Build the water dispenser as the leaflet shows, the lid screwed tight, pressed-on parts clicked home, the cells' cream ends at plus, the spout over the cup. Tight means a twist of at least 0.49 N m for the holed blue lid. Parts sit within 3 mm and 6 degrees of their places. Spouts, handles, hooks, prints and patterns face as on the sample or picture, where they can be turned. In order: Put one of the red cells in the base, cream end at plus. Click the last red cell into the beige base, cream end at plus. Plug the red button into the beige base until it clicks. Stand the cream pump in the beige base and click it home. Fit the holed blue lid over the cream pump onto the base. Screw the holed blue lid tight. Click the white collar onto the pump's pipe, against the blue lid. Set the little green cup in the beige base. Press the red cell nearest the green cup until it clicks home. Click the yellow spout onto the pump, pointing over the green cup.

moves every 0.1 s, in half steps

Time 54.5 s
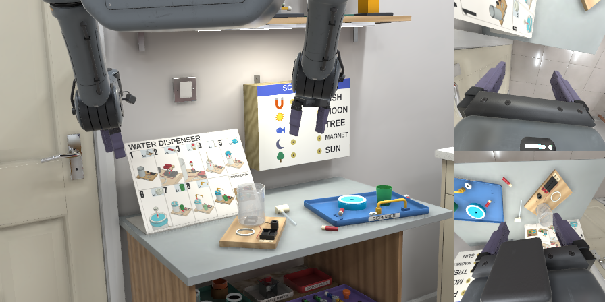C511 R553568634485599509422494437094e547520540 L415578633514599509548501412094e430534542

B492441581
B492440582
B493439583
B493439583
B492439583
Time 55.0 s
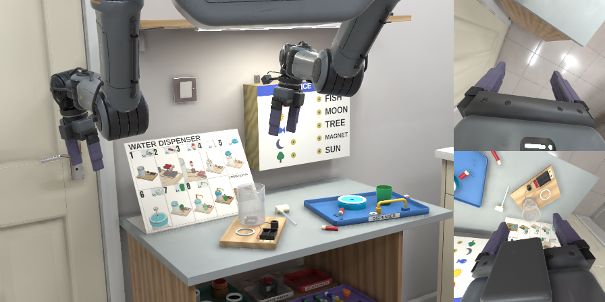C511 R535568639483599503446494416094e560520549 L405578595510599513573501432094e448534513

B492439583
B492439583
B492440582
B493441581
B493442579
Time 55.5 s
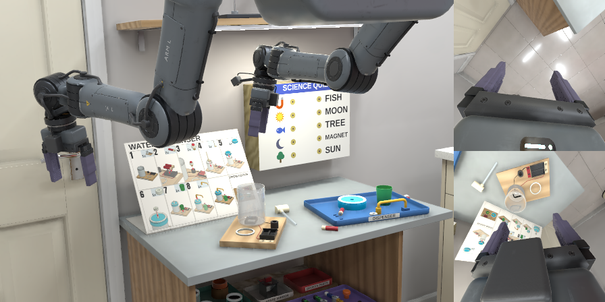C511 R517568639483599498476494403094e569520561 L408578555506599516591501459094e474534492

B493443577
B492445575
B492447572
B493449569
B494451567
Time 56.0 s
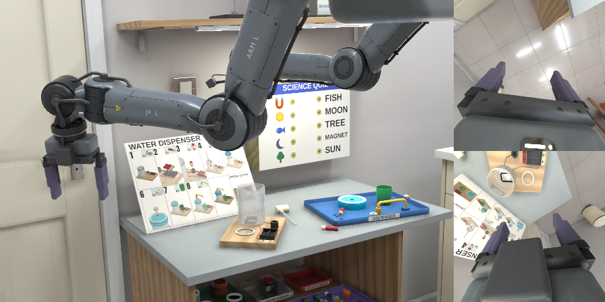C511 R502568634484599493504494400094e574520574 L421578522501599516599501486094e503534481

B494454563
B493457559
B493460555
B494463552
B495466547
